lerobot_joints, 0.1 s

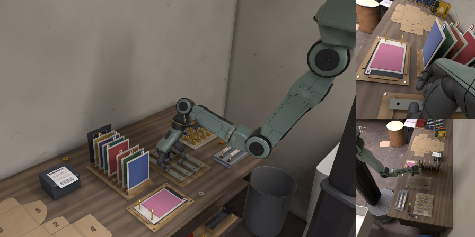R joints -23 17 89 29 -99 -45, 478 284 56, -26 -14 -96, 17 97 -19, 17, tips 22 31 129, 23 82 130, 8 52 90, -14 48 80. Torso joints 756. Base. Camera -426 928 899, 71 -51 -48, -57 -82 3
{"j1.pos": -22.9, "j2.pos": 17.2, "j3.pos": 88.6, "j4.pos": 28.9, "j5.pos": -99.0, "j6.pos": -45.2, "grip.pos": 14, "thumb_x.pos": 22.2, "thumb_y.pos": 31.4, "thumb_z.pos": 128.6, "index_x.pos": 23.0, "index_y.pos": 81.6, "index_z.pos": 130.4, "middle_x.pos": 7.9, "middle_y.pos": 52.4, "middle_z.pos": 90.0, "ring_x.pos": -13.7, "ring_y.pos": 48.4, "ring_z.pos": 80.2, "t1.pos": 756.4, "forward.pos": 0.0, "left.pos": 0.0, "turn_left.pos": 0.0}

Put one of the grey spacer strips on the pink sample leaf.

{"j1.pos": -21.6, "j2.pos": 16.5, "j3.pos": 88.7, "j4.pos": 32.7, "j5.pos": -98.1, "j6.pos": -59.1, "grip.pos": 15, "thumb_x.pos": 22.1, "thumb_y.pos": 31.5, "thumb_z.pos": 128.6, "index_x.pos": 22.8, "index_y.pos": 81.3, "index_z.pos": 130.5, "middle_x.pos": 8.6, "middle_y.pos": 52.5, "middle_z.pos": 89.6, "ring_x.pos": -13.7, "ring_y.pos": 49.1, "ring_z.pos": 79.7, "t1.pos": 756.4, "forward.pos": 0.0, "left.pos": 0.0, "turn_left.pos": 0.0}
